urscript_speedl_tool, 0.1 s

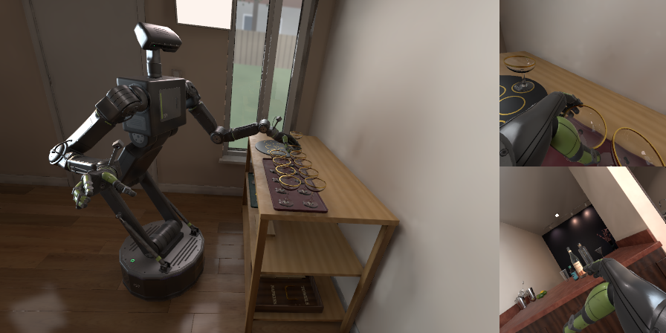R -329 355 528, 81 12 -58, -49 -40 -77, 96, tips 15 -12 123, 21 106 124, 4 106 125, -13 107 122, -28 104 102. L 305 461 1293, 55 63 -55, -71 0 -70, 85, tips 15 5 124, 21 -100 125, 4 -91 125, -12 -89 122, -28 -89 109. Base. Camera 1386, 4 42 91, 100 -9 0

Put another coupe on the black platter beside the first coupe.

speedl(in_tool([0.000, 0.000, 0.000, 0.00, 0.00, 0.00]), a=5) # right
rq_move(0) # right
set_thumb([0.000, 0.000, 0.000]) # right
set_index([0.000, 0.000, 0.000]) # right
set_middle([0.000, 0.000, 0.000]) # right
set_ring([0.000, 0.000, 0.000]) # right
set_little([0.000, 0.000, 0.000]) # right
speedl(in_tool([0.000, 0.000, 0.000, 0.00, 0.00, 0.00]), a=5) # left
rq_move(78) # left
set_thumb([0.000, -0.090, -0.005]) # left
set_index([0.000, 0.043, 0.006]) # left
set_middle([-0.002, 0.024, 0.000]) # left
set_ring([0.000, 0.000, 0.000]) # left
set_little([0.000, 0.000, 0.000]) # left
set_base([0.000, 0.000, 0.00])
